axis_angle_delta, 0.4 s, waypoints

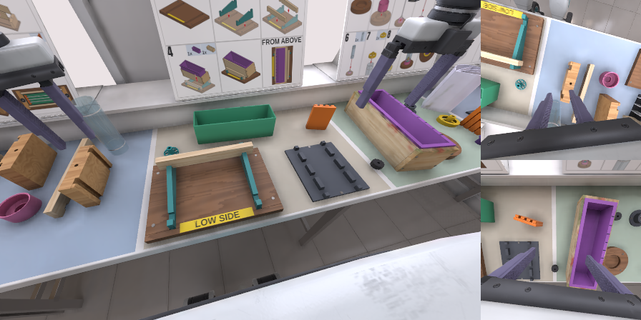R 448 -481 143, 0 0 -100, -13 -99 0, 128. L 485 268 136, 0 -1 -100, -40 92 -1, 43. Base. Head -13 50. Camera 145 -17 379, 63 -14 -77, -22 -97 0

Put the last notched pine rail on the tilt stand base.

right position: 0.0 0.0 0.0; rotation: -0.93 0.35 0.08 0.1
left position: 1.3 7.8 -1.3; rotation: 0.02 -0.01 -1.00 20.2
base: 0.0 0.0 0.0
head: 0.2 -0.1
